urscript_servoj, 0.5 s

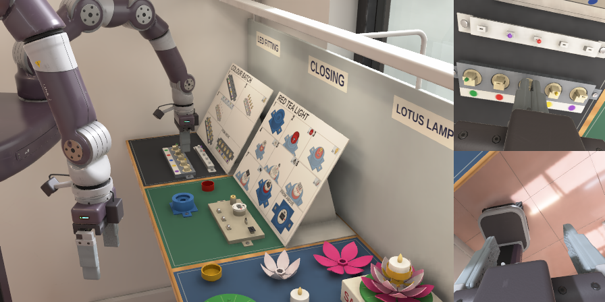R joints 16 16 44 101 0 18 -16, 367 -278 160, 1 0 -100, 0 -100 0, 94. L joints 48 55 29 71 0 26 -23, 357 513 52, -1 -1 -100, 40 -91 0, 4. Torso joints 805. Base. Camera 705 -1041 700, -12 91 -39, 99 13 -2
servoj([0.2862, 0.2770, 0.7745, 1.7688, -0.0042, 0.3112, -0.2838]) # right
rq_move(0) # right
servoj([0.8293, 0.9536, 0.5018, 1.2336, -0.0038, 0.4620, -0.4101]) # left
rq_move(245) # left
set_torso([0.805])
set_base([0.000, 0.000, 0.0000])

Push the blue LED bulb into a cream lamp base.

servoj([0.2844, 0.2779, 0.7739, 1.7677, -0.0064, 0.3124, -0.2800]) # right
servoj([0.8292, 0.9924, 0.5027, 1.2081, -0.0044, 0.4474, -0.4094]) # left
rq_move(255) # left
set_base([0.000, 0.000, 0.0002])
